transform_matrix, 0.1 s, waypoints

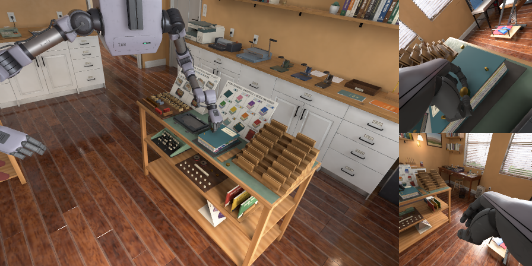R 419 -479 307, -19 49 -85, 81 57 15, 14, tips 15 32 125, 22 62 125, 5 61 126, -11 40 66, -27 37 60. L 266 403 50, 0 1 -100, -100 8 0, 8, tips 15 -30 108, 22 -61 110, 5 -45 63, -12 -43 56, -28 -40 51. Base. Camera 1247 -357 867, -68 46 -56, 51 86 8
right matrix: -0.554 0.811 -0.189 0.419 0.661 0.566 0.492 -0.479 0.506 0.148 -0.850 0.307; gripper: 0.014; thumb: 0.015 0.032 0.125; index: 0.022 0.062 0.125; middle: 0.005 0.061 0.126; ring: -0.011 0.040 0.066; little: -0.027 0.037 0.060
left matrix: -0.075 -0.997 0.004 0.266 -0.997 0.075 0.014 0.403 -0.015 -0.003 -1.000 0.050; gripper: 0.008; thumb: 0.015 -0.030 0.108; index: 0.022 -0.061 0.110; middle: 0.005 -0.045 0.063; ring: -0.012 -0.043 0.056; little: -0.028 -0.040 0.051
base: 0.000 0.000 0.000

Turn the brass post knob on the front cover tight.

right matrix: -0.560 0.807 -0.185 0.420 0.654 0.568 0.500 -0.479 0.509 0.159 -0.846 0.307; gripper: 0.015; index: 0.022 0.062 0.126; ring: -0.012 0.041 0.065
left matrix: -0.529 -0.849 0.006 0.267 -0.849 0.529 0.007 0.404 -0.009 -0.001 -1.000 0.050; gripper: 0.000; thumb: 0.018 -0.049 0.099; index: 0.020 -0.042 0.097; middle: 0.005 -0.045 0.064; ring: -0.012 -0.044 0.056
